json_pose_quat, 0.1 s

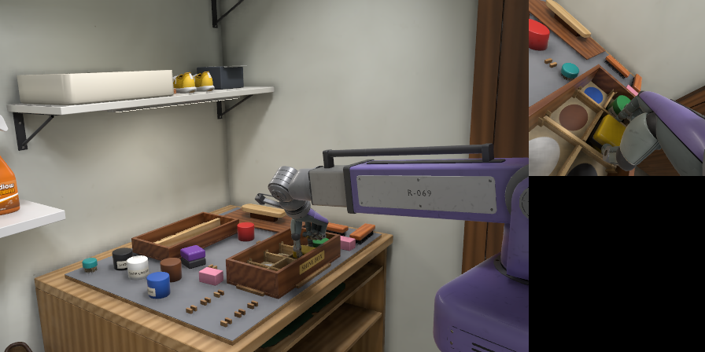R 641 -49 63, 0 1 -100, 22 -98 -1, 21, tips 15 18 122, 15 74 123, 7 32 69, -8 29 64, -17 31 56. Base. Camera -205 810 535, 74 -63 -22, -66 -75 -3
{"arm": {"position": [0.641, -0.049, 0.063], "rotation": [0.003, -0.994, -0.112, -0.002], "gripper": 0.021, "thumb": [0.015, 0.018, 0.122], "index": [0.015, 0.074, 0.123], "middle": [0.007, 0.032, 0.069], "ring": [-0.008, 0.029, 0.064], "little": [-0.017, 0.031, 0.056]}, "base": [0.000, 0.000, 0.000]}

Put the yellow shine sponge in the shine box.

{"arm": {"gripper": 0.022, "thumb": [0.015, 0.016, 0.122], "index": [0.015, 0.076, 0.123], "middle": [0.007, 0.032, 0.070], "little": [-0.016, 0.031, 0.057]}}
